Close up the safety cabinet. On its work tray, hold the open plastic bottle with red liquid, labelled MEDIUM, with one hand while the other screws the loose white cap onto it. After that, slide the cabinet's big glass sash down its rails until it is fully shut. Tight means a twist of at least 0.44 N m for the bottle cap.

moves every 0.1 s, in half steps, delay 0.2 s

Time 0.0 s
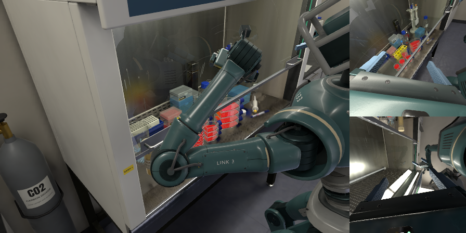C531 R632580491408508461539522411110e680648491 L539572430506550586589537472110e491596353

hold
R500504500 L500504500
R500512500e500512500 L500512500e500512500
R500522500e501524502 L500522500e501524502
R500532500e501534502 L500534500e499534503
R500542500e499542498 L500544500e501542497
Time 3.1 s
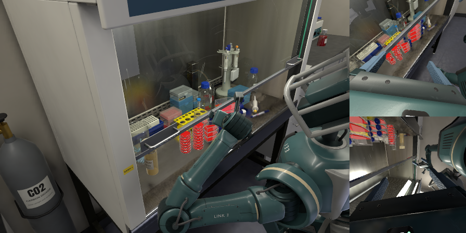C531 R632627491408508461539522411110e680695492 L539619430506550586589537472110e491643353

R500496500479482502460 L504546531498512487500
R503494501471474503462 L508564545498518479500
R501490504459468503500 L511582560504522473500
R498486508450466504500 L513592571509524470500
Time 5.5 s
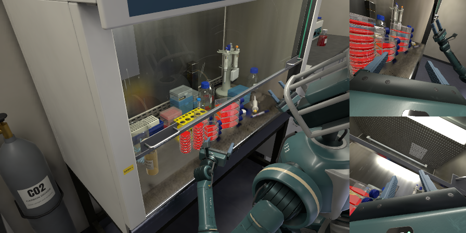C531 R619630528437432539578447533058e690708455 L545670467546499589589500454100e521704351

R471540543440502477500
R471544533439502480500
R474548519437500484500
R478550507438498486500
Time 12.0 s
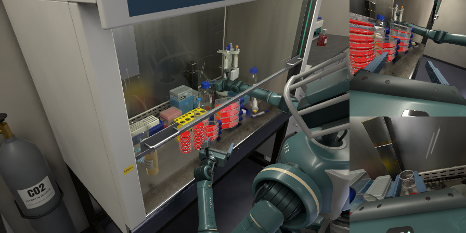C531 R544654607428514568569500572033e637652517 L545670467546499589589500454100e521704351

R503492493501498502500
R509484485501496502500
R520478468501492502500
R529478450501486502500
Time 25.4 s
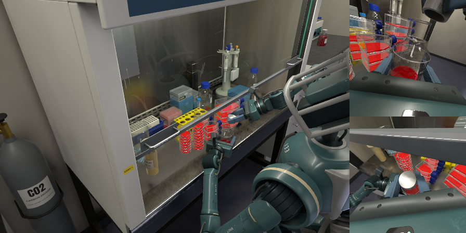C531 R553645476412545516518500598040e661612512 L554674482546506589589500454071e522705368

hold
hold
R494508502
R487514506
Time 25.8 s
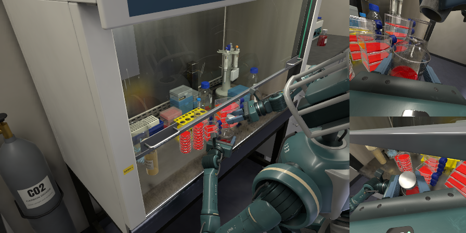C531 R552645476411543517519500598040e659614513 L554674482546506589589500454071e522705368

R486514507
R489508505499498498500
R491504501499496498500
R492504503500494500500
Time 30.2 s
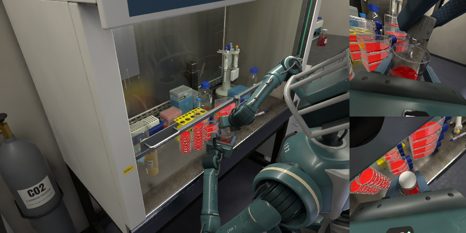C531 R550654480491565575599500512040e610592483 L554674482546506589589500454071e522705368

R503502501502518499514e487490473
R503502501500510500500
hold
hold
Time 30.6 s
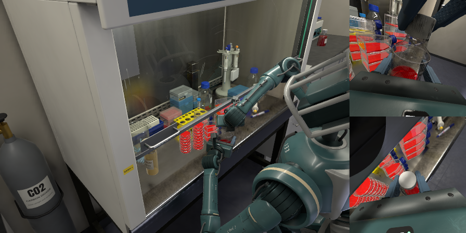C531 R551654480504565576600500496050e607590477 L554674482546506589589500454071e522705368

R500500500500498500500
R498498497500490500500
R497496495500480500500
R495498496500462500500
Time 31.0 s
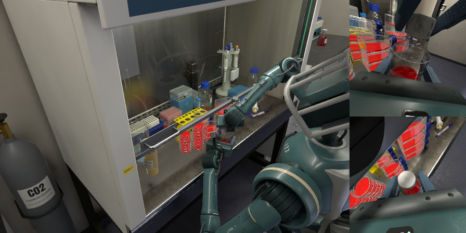C531 R551654480502565576600500498054e607590477 L554674482546506589589500454071e522705368

R494500499497446499500
R496500501497434499500e566492550
R494500499497426499500
R495500496496424498500
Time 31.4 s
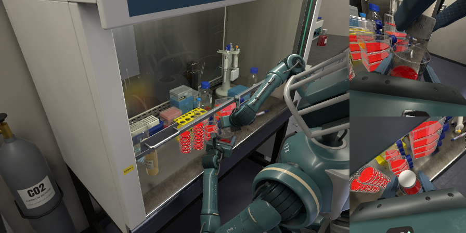C531 R550654479474566571594500534054e617588485 L554674482546506589589500454071e522705368

R495500496498424497500e588526569
R495502496498424497500
R497502495498424497500e593546561
R498500497499430498500
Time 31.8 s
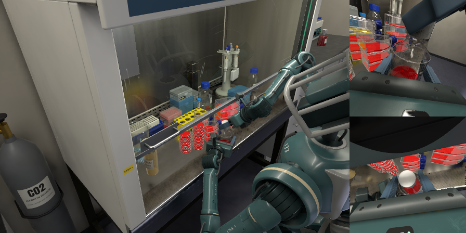C531 R549653478445568549566500575054e631591496 L554674482546506589589500454071e522705368

R498500497499438498500
R498500497499454498500
R499500498500472500460
R499500498500486500460
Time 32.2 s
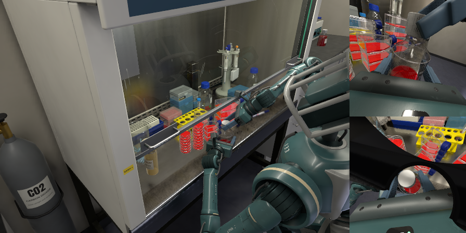C531 R549654477429569517523500597054e648602507 L554674482546506589589500454071e521705368

R500500500500496500460
R500500500500500500460
R500500500
hold
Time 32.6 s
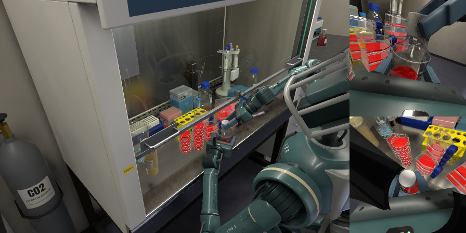C531 R549654477428569510514500599040e652605509 L554674482546506589589500454071e522705368

hold
R501500502502508499500
R501500502502518499500e482478488
R499500503502532499500
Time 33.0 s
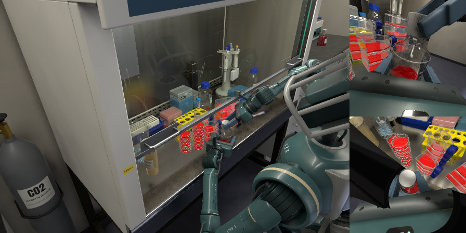C531 R549654477428569511516500599040e651604509 L554674482546506588589500454071e522705368

R501500504500546500500
R502502506500556500500e439456461
R503500505500560500500
R503500505500562500500
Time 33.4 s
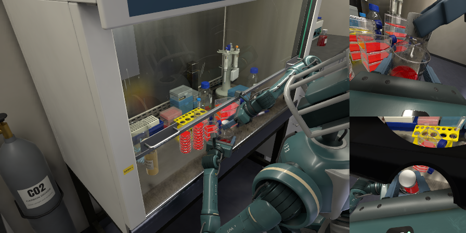C531 R549654478435569533545500589040e642597503 L554674482546506589589500454071e522705368

R503500505502562499500
R504500502502562499500e425470441
R504500502502562499500
R505502504500562500500
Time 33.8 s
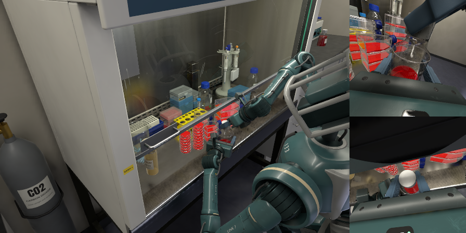C531 R549654479457569558580500559040e626590492 L554674482546506589589500454071e522705368

R505502504500562500500
R506502501500558500500e448500453
R504500499502550499500
R504500499502536499500
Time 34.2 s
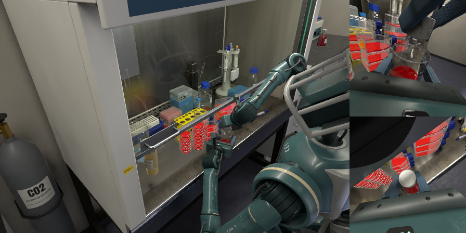C531 R550654479487569571598500518040e613589482 L554674482546506589589499454071e522705368

R503502501500522500500
R503500501500512500500
hold
hold
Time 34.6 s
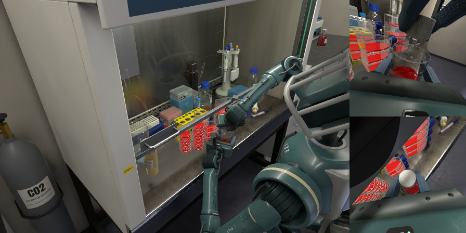C531 R551654479501569573600501498040e608590478 L554674482546506588589500454071e522705368

R500500500499498498514
hold
hold
hold
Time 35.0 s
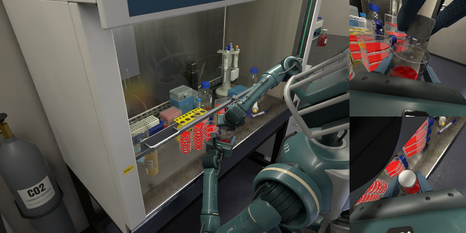C531 R551654479501569572600500499054e609590478 L554674482546506589589500454071e522705368

hold
R500500500500492500500
R498500501500482500500
R498498501500464500500
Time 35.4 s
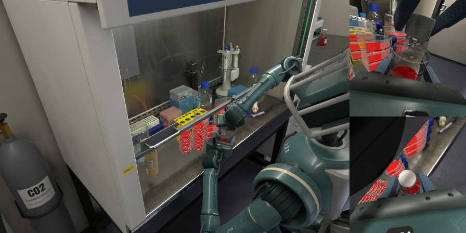C531 R551654479500569572600500501054e609590479 L554674482546506589589500454071e522705368

R496500501500448500500
R494500499500434500500e560494544 L500500500
R493500497500428500500
R495498496500426500500
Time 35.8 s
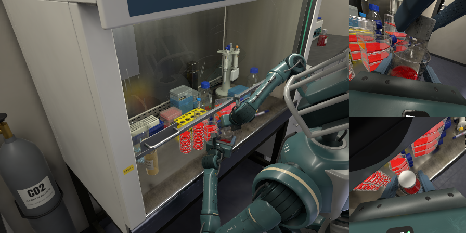C531 R550654479479569569596500529054e615589483 L554674482546506589589500454071e522705368

R496500498500424500500
R496502498500424500500e591536565
R497502495500426500500
R497500495500432500500
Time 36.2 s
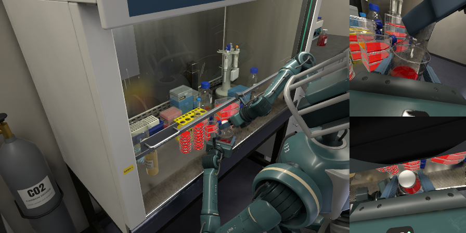C531 R549654478442569543560500580054e636594500 L554674482546506589589500454071e522705368

R498500497500440500500
R499500498500456500500
R499500498500472500460
R499500498502486499460
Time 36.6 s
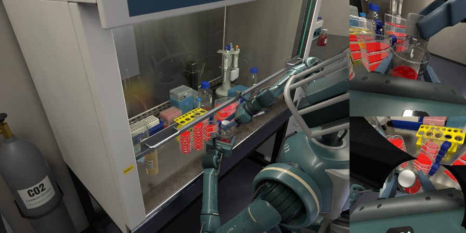C531 R549654477429569517523500597054e648602507 L554674482546506589589500454071e522705368

R500500500502496499460
R501500502500502500460
hold
R501500502500508500500e495488492
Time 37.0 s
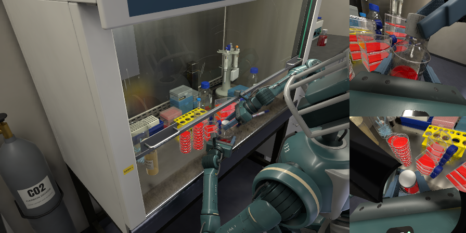C531 R548654477428569510514500599040e652605509 L554674482546506589589500454071e522705368

R501500502500516500500
R501500502502532499500
R501500504500546500500
R501500504500556500500
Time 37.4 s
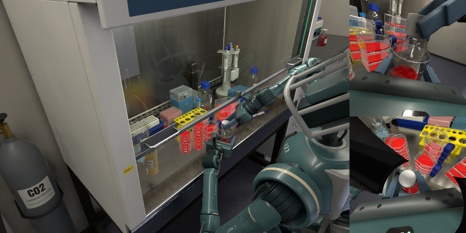C531 R549654477429568516523500597040e650603508 L554674482546506588589500454071e521705368

R502500503500560500500e428452452
R502500503502562499500
R504500502500562500500
R505502504500562500500
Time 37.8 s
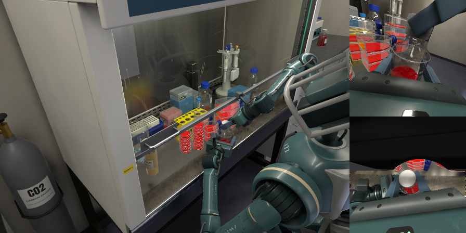C531 R549654478445569547565500576040e634592498 L554674482546505589589500454071e522705368

R505500504500562500500e432480444
R504500502500562500500
R506500501500560500500
R506502501500556500500
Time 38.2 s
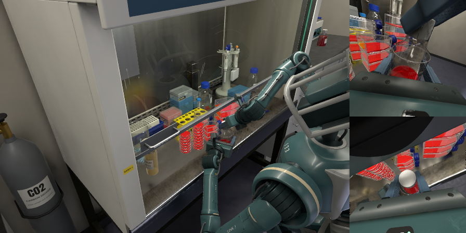C531 R550654479472569567592500539040e619588486 L554674482546506589589500454071e522705368

R506502501502552499500e455504460
R504500499502538499500
R503500501500524500500
R503500501500512500500
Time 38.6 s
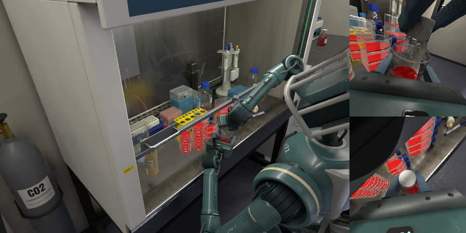C531 R551654479498569573600500503040e609589479 L554674482547506588588500453071e522705368

hold
hold
R500500500500502500514 L498500501500496500500
hold
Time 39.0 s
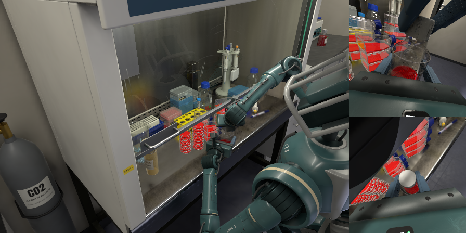C531 R551654479501569573600500499040e608590478 L554674482547506588588500453071e521705368

hold
hold
R500500500502496499500
R498500501504486499500
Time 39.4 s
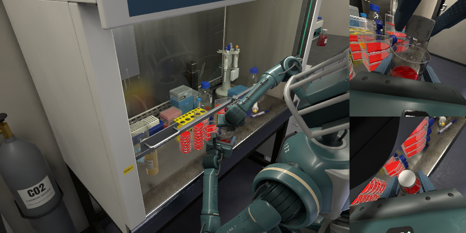C531 R551654479501569573600500498054e608590478 L554674482546506589589500454071e522705368

R498498501507470500500
R496498501513450501500
R493498500518434505500
R493498500519426507500e565486536
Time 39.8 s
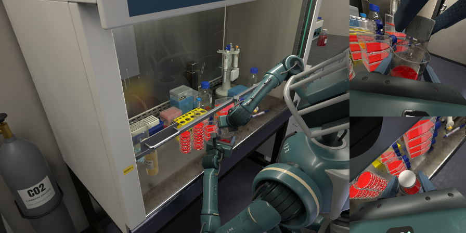C531 R550654479485564575598500520054e612588480 L554674482546506589589500454071e522705368

R493498500518422510500
R493498497516420513500
R495498496514420515500e599526574 L500500500
R494498494513420516500
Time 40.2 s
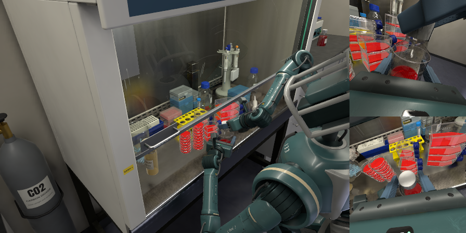C531 R549654479440552561571500570054e628588491 L554674482546506589589500454071e522705368

R493498493510420519500e620570581
R496498493506420520500e627590572
R499496491503420522500e618602556
R499496491501420523500
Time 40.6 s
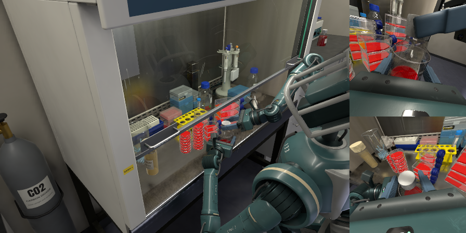C531 R548653477409538518520501598054e653601507 L554674482546506589589500454071e522705368

R500500493497422521500
R501500494494422520500
R503500493492424517500
R506500494489428517500
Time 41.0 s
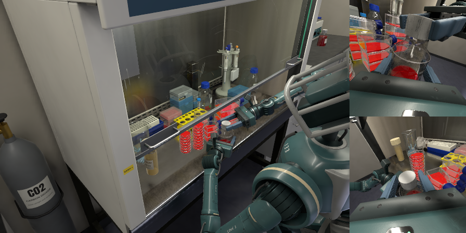C531 R548652475410522464463500593054e668624515 L554674482546506589589500454071e522705368

R506496491488438515500
R506496494491456508500
R504498495493476504460
R501498497497490502460
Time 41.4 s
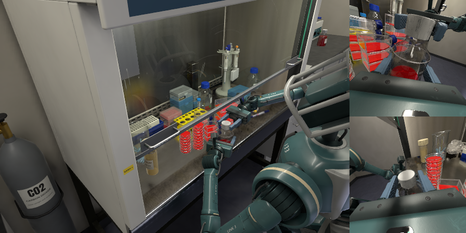C531 R549652475430511429429500570054e662634518 L554674482546506589589500454071e522705368

R499500498500498500460
R499498498500500500460
R502500499500500500490
R500500500500500500490
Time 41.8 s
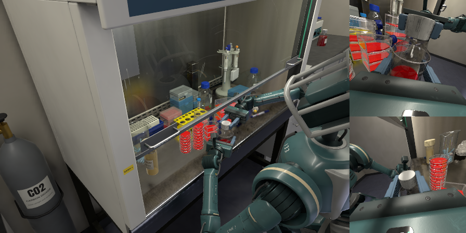C531 R549652474435509424424500565040e658636519 L554674482546506589589500454071e522705368

R500500500500502500490
R500500500500508500500
R498500501500516500500
R497500502500528500500
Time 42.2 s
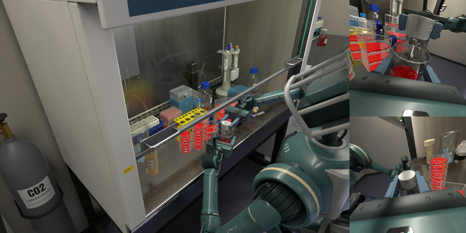C531 R549652474434509425425500566040e659636518 L554674482547506588588500453071e522705368

R495500503500538500500
R496500505500544500500
R497500507500546500500
R497500507500544500500
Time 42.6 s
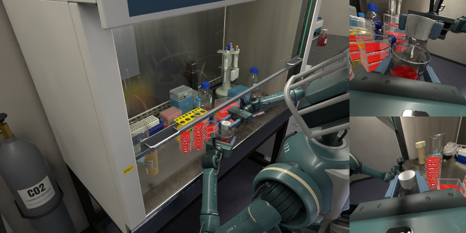C531 R548652474419510442442500581040e666637517 L554674482548506588588500452071e521705368

R497500507500536500500
R501500504500524500500 L500500500500496500490
R499500506500516500500 L498500501500496500490
L497500502500496500490
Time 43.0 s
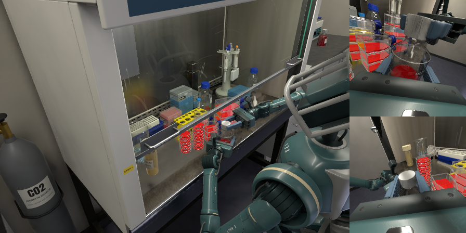C531 R548652475408509462462500593040e670640517 L554674482547506588588500453069e521705368

hold
hold
L497500499
hold
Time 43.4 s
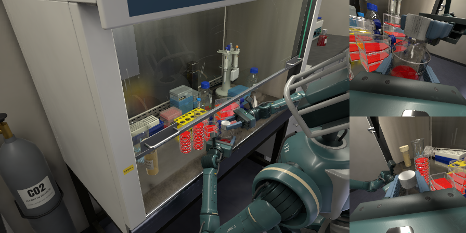C531 R548652475407509464464500593040e670640517 L554674482548506588588500452069e521705368

hold
L497500499500496500531
hold
R500498500500504500500
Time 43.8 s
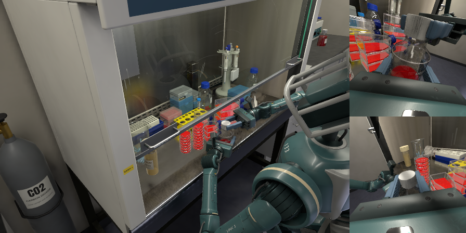C531 R548652476407509465465500594040e670640517 L554673482548506588588500452072e521705368

hold
L500502500500498500500
hold
L498500497
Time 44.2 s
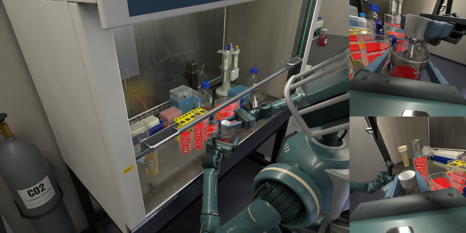C531 R548652476406510467467500594040e670640517 L554674482546506589589500454100e522705368

L493498486
L484498468
L472496447502502503500
R503498501 L461488425503504508500
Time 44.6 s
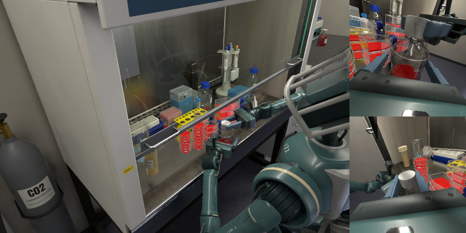C531 R548652476406509467467500594040e670640517 L552673479546506589589500454100e521705364

R505492504500498500500 L452478409502504513500e474466409
R516488513 L450466401503504522500
R534486533500498500500 L450452401503504534500
R553486551500498500500 L450440406503502541500
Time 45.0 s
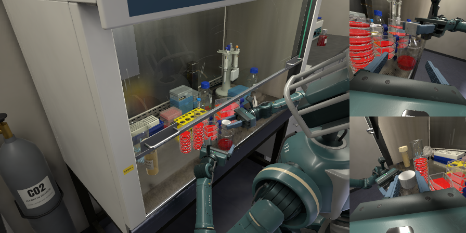C531 R549651477406510466466500594040e672638516 L542669461547509588587510452100e515697346

R568490568500498500500 L449434411504498546500
R577494574 L446434414505492547460
R580496579 L445434416503490548460e504446433
R580498582500504500500 L443434418503486548460e514470455
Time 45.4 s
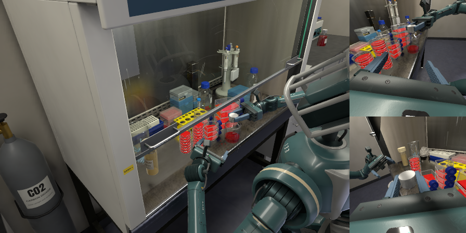C531 R561649488407509465465500594040e684635512 L532658443542520588581535453098e511685332

R578496585500508500500 L439432418504482550461
R576494586500510500500 L436432417504480550500
R574492590500514500500 L432430415504478550500
R570490593500520500500 L432430415504476553500
